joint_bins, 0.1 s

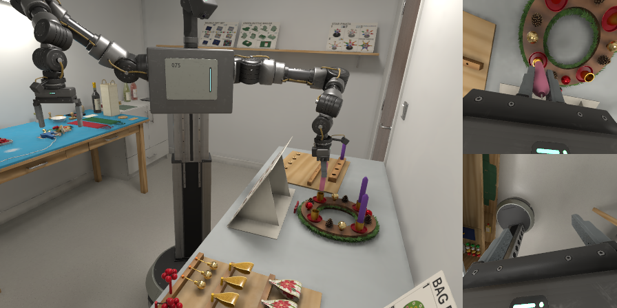R joints -13 129 5 133 -56 20 146, 344 -452 375, 0 0 -100, 0 -100 0, 110. L joints 75 79 -96 116 -74 -21 6, 365 532 159, 8 15 -99, 87 -49 0, 20. Torso joints 896. Base. Camera 1397 -43 645, -92 16 -35, 16 99 3

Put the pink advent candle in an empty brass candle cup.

128 128 128 128 128 128 128 255 126 127 127 127 131 127 127 0 128 128 128 128
